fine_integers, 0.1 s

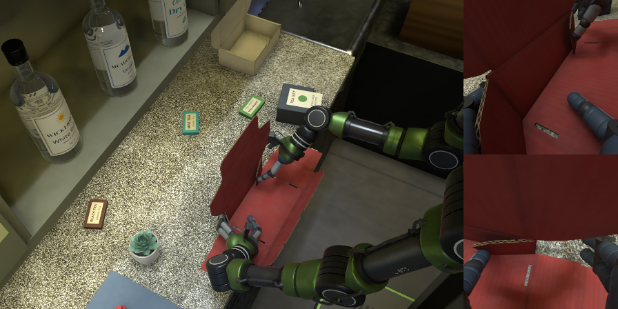R 560 -131 56, 61 6 -79, 23 -97 11, 111, tips 0 -71 143, 12 57 147, -12 57 147. L 550 79 28, 54 -77 -33, -83 -44 -33, 65, tips 0 42 145, 12 -40 146, -12 -40 146. Base. Camera 253 672 1287, 27 -51 -82, -88 -47 0
55995,-13133,5611,29182,4039,10147,11088,0,-7124,14255,1152,5675,14696,-1151,5674,14698,55020,7894,2802,18312,-14230,15673,6467,0,4167,14530,1151,-3981,14649,-1152,-4040,14617,0,0,0

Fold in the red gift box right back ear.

53183,-15627,8906,29343,4056,9720,10446,0,-6342,14450,1152,5706,14694,-1151,5717,14691,54803,7919,1942,18450,-14514,15756,7040,0,4828,14592,1152,-3781,14649,-1152,-4054,14615,-4,-6,-1
